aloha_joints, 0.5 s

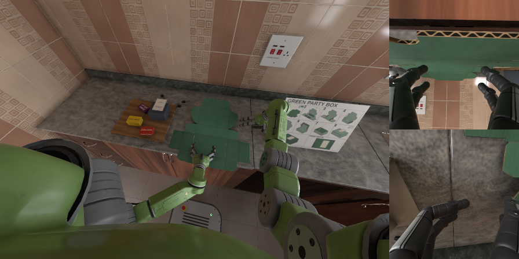R joints 10 27 33 34 37 -97 -72, 678 -274 931, 24 9 -97, -2 100 9, 60, tips 18 18 128, 18 94 136, -18 94 135, -18 -1 143. L joints -49 -43 42 82 -50 -58 5, 453 34 918, 91 0 -41, 0 100 0, 100, tips 19 58 146, 18 -58 147, -18 -58 147, -18 58 147. Torso joints 807. Base. Head 12 56. Camera 101 15 1642, 54 12 -83, 21 -98 0
[-0.855, -0.742, 0.733, 1.436, -0.867, -1.011, 0.090, 0.79, 0.019, 0.058, 0.146, 0.018, -0.058, 0.147, -0.018, -0.058, 0.147, -0.018, 0.058, 0.147, 0.182, 0.469, 0.574, 0.597, 0.650, -1.701, -1.248, 0.48, 0.018, 0.018, 0.128, 0.018, 0.094, 0.136, -0.018, 0.094, 0.135, -0.018, -0.001, 0.143, 0.807, 0.000, 0.000, 0.000, 0.211, 0.979]

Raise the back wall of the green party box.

[-0.851, -0.707, 0.697, 1.396, -0.905, -0.985, 0.130, 0.79, 0.019, 0.058, 0.146, 0.018, -0.058, 0.147, -0.018, -0.058, 0.146, -0.018, 0.058, 0.146, 0.155, 0.566, 0.414, 0.528, 0.571, -1.518, -1.313, 0.47, 0.018, 0.019, 0.125, 0.018, 0.094, 0.136, -0.018, 0.094, 0.136, -0.018, 0.012, 0.132, 0.807, 0.000, 0.000, 0.000, 0.208, 0.979]
